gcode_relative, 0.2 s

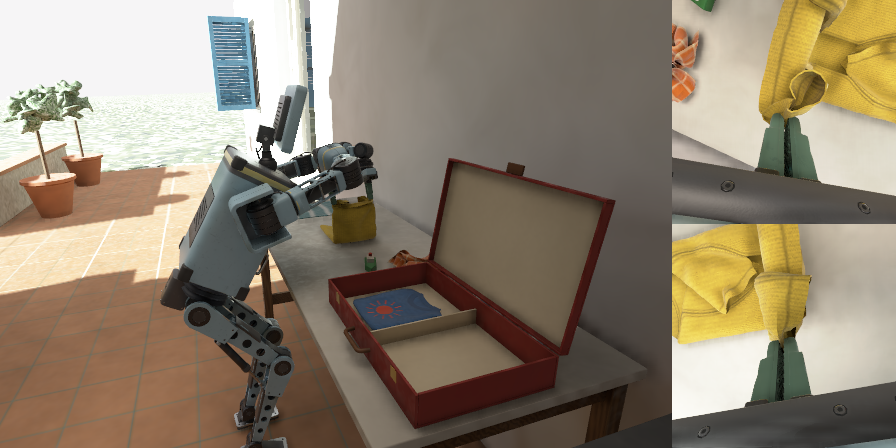R 425 136 997, 19 0 -98, 0 -100 0, 3. L 596 137 996, 0 -33 -94, 1 94 -33, 3. Base. Camera -116 -1568 1480, 29 90 -31, 95 -32 -3

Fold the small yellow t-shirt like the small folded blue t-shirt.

T1 G91 G1 X0.4 Y0.9 Z1.1 A0.0 B0.0 C0.0 S6.0
T2 G91 G1 X-0.4 Y1.3 Z1.3 A0.0 B0.0 C0.0 S0.0
